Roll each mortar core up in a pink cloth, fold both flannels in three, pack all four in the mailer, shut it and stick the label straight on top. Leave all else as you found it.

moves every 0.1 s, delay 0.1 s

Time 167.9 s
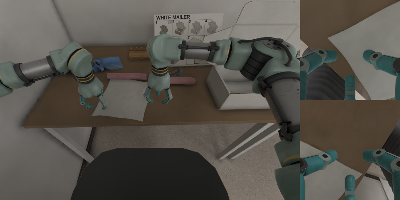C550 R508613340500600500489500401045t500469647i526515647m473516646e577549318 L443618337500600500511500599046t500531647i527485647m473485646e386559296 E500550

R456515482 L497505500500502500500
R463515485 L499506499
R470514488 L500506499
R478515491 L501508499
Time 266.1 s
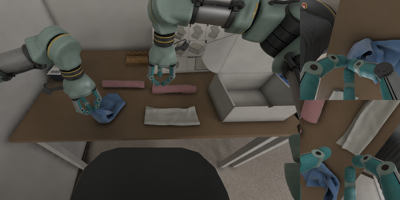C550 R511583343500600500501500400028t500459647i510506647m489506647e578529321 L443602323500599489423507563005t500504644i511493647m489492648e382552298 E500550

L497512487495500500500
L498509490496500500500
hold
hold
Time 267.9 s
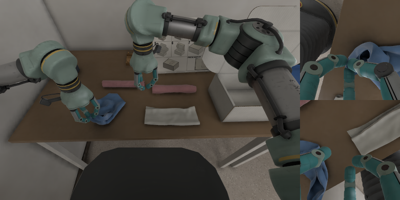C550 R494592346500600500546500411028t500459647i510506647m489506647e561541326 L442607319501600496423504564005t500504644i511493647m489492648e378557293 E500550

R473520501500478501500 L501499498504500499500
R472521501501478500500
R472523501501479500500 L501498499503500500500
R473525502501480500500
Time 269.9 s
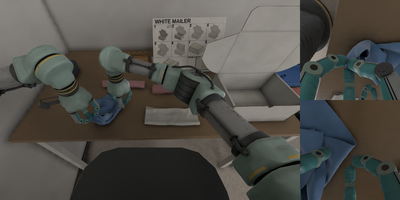C550 R468623348500600500591500459028t500459647i510506647m489506647e534570321 L442607319503600503423500564005t500504644i511493647m489492648e377557291 E500550

R501511499
R501508499
R501506499
R501505499
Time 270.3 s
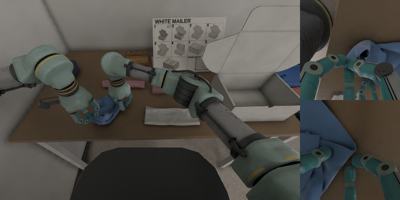C550 R468627348500600500591500459028t500459647i510506647m489506647e533573320 L442607319503600503423500564005t500504644i511493647m489492648e377557291 E500550

R501504498
hold
hold
hold
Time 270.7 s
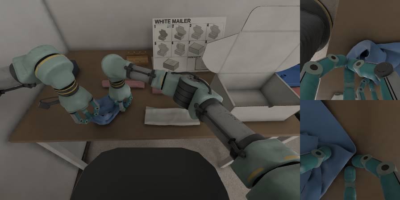C550 R468629348500600500591500459028t500459647i510506647m489506647e533575320 L442607319503600503423500564005t500504644i511493647m489492648e377557291 E500550

R501499499t500510500
Rt500506504
Rt500508503
Rt500511501
Rt500515499
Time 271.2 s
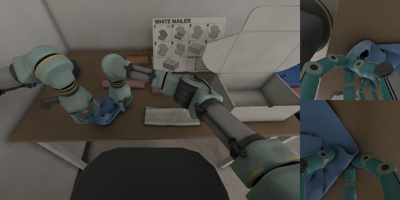C550 R468628348500600500591501459023t500465650i510506647m489506647e534574320 L442607319503600503423500564005t500504644i511493647m489492648e377557291 E500550

Rt500515498
Rt500515497
Rt500515496
Rt500515495
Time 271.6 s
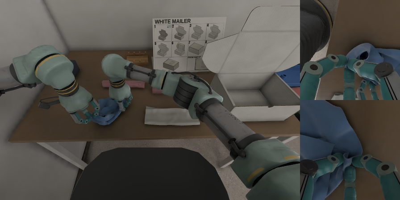C550 R468629348500600500591500459011t500483648i510506647m489506647e534575320 L442607319503600503423500564005t500504644i511493647m489492648e377557291 E500550

Rt500511496
hold
Ri499498499
hold
R501498499 L501498499
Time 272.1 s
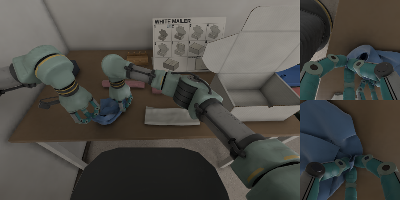C550 R468629348500600500591500459006t500494645i511508647m489508647e533575320 L442607319503600503423500564005t500504644i511493647m489492648e377557291 E500550

R502494499500501500500 L500496500
R503488499500502500500 L500493501499501500500
R505481500500505500500 L499490502499502501500
R506475500500506500500 L498487503498503502500
R507471500500508500500 L498485504498503502500
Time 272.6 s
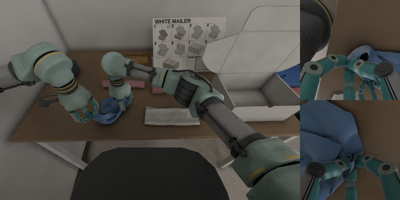C550 R469626348500600500590500456006t500494645i511508647m489508647e534573321 L442605320503600503424501564005t500504644i511493647m489492648e377556291 E500550

R507470500500508500500 L497484505498503502500
R508470500500509500500 L497484506499503502500
R508470500500509500500 L496483507499504502500
R508470500500510500500 L496483507500504501500
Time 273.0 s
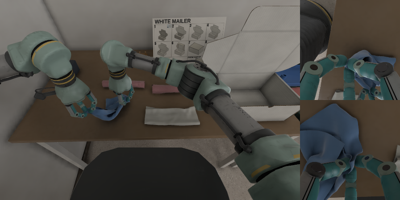C550 R471616348500600500585500448006t500494645i511508647m489508647e537565323 L441600322501600500426500567005t500504644i511493647m489492648e378552292 E500550

R508470500501510500500 L496482509500504501500
R509471501501511500500 L496482510501504500500
R509471501501512501500 L496481511501504500500
R509471500502513501500 L496480512501504500500
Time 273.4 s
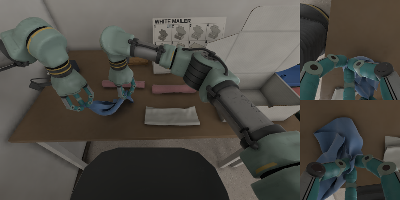C550 R474606349500600501578500438006t500494645i511508647m489508647e540556325 L439595325500600500429500571005t500504644i511493647m489492648e378548293 E500550

R509471500502513501500 L496480513501504500500
R510471500502513500500 L495480513501504500500
R509471500502512500500 L495480513502504500500
R509471500503512500500 L495479513502504501500
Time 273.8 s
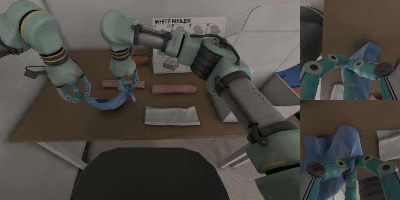C550 R477596349500600503567503426006t500495645i511508647m489508647e543548325 L437588330500600501433499574005t500504644i511493647m489492648e379544293 E500550

R509471500503512500500 L496478513502505501500
R509470500503513501500 L497478512502505501500
R508470500503512501500 L497479511502505500500
R508470499503512501500 L497478511503505500500
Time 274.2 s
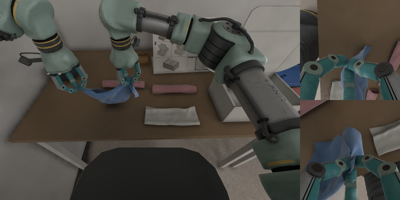C550 R479587350500600507555505417006t500495645i511508647m489508647e546539325 L435581335500600503437497578005t500504644i511493647m489492648e380538293 E500550

R508471499503511501500 L497478511504505500500
R508471499504511501500 L498477510504505501500
R508471499504511501500 L498477510504505501500
R508470499504511502500 L498477510505505501500
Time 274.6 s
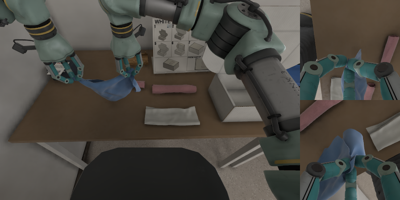C550 R482577350500599511543510410006t500495645i511508647m489508647e549530323 L433574339500600507442494581005t500504644i511493647m489492648e381534293 E500550

R507471499504511502500 L498477509505505501500
R506475499504509501500 L498480507504505501500
R505481498503507501500 L499484505503504500500
R504488499 L500490503502502500500
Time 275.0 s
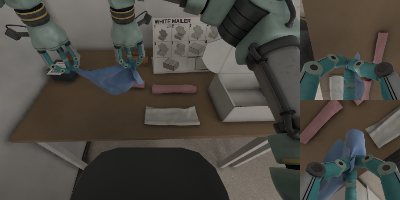C550 R484567350500599516531515406005t500495645i511508647m489508647e551521321 L432566343499599512448489585005t500504644i511493647m489492648e381529293 E500550

R502494499501502500500
hold
R501499499
hold
